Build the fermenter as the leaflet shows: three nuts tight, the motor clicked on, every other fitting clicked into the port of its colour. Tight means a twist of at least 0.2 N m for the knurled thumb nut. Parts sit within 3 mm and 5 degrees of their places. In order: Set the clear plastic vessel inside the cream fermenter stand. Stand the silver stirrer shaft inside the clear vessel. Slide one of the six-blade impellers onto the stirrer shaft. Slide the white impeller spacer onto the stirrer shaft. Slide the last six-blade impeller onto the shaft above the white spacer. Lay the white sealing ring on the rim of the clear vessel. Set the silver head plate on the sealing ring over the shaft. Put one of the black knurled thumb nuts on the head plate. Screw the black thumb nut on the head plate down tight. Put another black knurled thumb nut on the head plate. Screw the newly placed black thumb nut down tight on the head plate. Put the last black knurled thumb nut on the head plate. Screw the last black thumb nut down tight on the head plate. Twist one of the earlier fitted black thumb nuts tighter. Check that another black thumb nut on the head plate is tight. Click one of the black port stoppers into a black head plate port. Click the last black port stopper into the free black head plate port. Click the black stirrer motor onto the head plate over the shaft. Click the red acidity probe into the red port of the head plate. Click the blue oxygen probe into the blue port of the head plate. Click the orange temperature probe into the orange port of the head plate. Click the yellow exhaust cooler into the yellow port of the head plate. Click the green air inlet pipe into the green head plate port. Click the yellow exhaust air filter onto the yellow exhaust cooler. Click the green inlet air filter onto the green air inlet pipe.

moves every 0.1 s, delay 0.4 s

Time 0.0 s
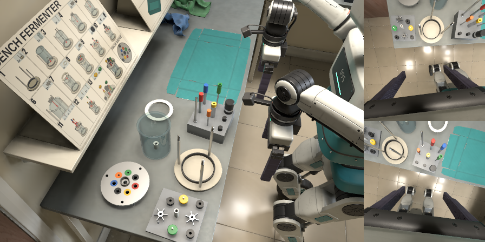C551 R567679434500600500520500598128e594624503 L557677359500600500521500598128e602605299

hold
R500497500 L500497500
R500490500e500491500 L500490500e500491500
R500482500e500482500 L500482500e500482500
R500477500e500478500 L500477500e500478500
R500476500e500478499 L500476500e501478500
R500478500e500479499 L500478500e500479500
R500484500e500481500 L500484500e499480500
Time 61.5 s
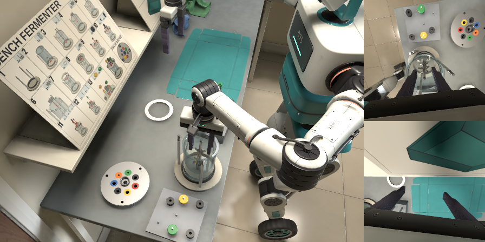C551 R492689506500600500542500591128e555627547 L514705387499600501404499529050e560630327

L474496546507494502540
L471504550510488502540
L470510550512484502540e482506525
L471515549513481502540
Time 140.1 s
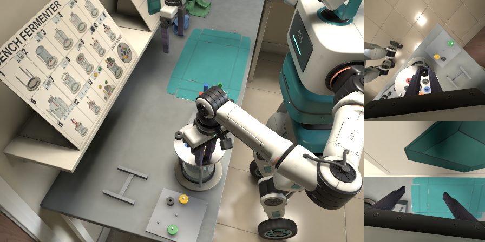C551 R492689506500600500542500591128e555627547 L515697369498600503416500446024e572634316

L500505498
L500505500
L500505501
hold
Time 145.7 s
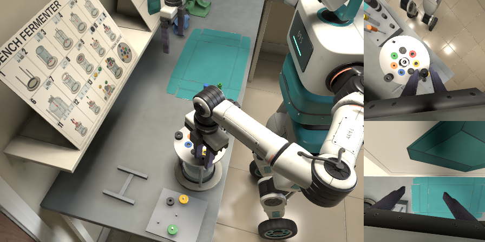C551 R492689506500600500542500591128e555627547 L515698369500600500575500434036e570633318

L500499500500449500476
L500500500500469500500
hold
hold
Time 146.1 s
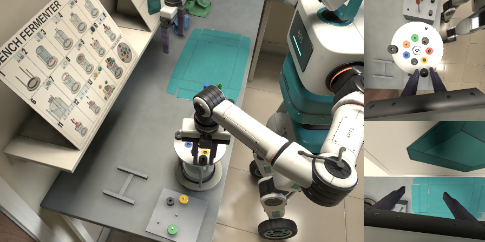C551 R492689506500600500542500591128e555627547 L515699369501600500599499510036e570632318

hold
hold
hold
hold
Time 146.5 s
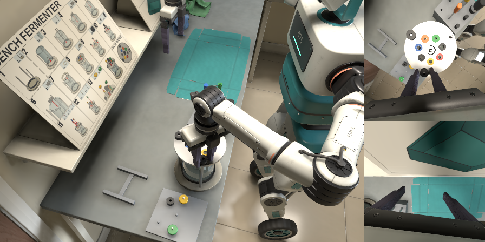C551 R492689506500600500542500591128e555627547 L515698369500600500589500547026e570632318

L501500500500523500500
L501500500500546500500
L501500501500554499500
L501500501500554499500e499498501
L501500501500554500500
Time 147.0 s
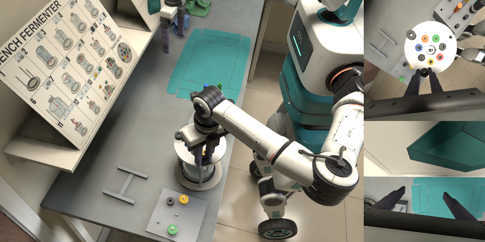C551 R492689506500600500542500591128e555627547 L515698369500600500594500534025e570632318

L501500501501555499500
L501500501501555499500
L501500500500555500500
L501500500500555499500
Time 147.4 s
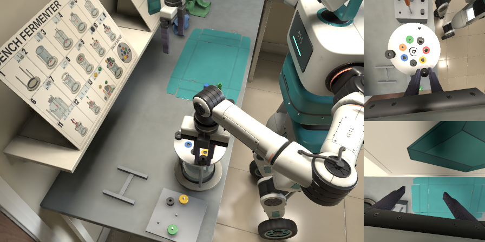C551 R492689506500600500542500591128e555628547 L515699369500600499589500455025e570633318

L501500500501554499500e500499500
L501500500501554499500
L501500500500554500500
L501500500500554500500
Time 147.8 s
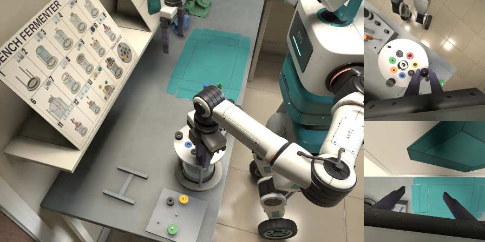C551 R492689506500600500542500591128e555628547 L515699369500600499527499404025e569634318

L501500500500554499500
L501500500500554499500e500499500
L501500500501554499500
L501500500501554499500
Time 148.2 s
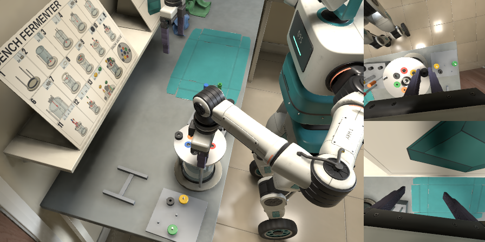C551 R492689506500600500542500591128e555627547 L515699369500600500448500415025e569634318

L501500500500554499500
L501500500500554499500
L501500500501554499500e500499500
L501500500500554499500
